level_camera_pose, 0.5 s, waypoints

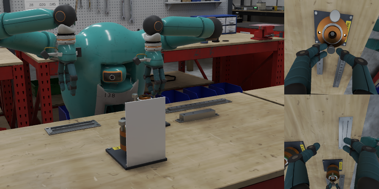R -245 294 1211, 0 100 -1, -45 1 89, 61, tips 0 -40 146, 12 38 147, -12 38 147. L 36 339 1348, 0 100 1, -50 0 87, 22, tips 0 20 146, 12 -19 147, -12 -19 146. Base. Camera 1320, 0 26 97, 100 2 0
R439574553500600499455501589061t500500500i500500500m500500500 L509585587500600501450500587022t500500500i500500500m500500500 B500500500

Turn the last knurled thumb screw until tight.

R439574553500600499454501589061t500499500m500501500 L509584586500600500400500498022t500499500m500501500
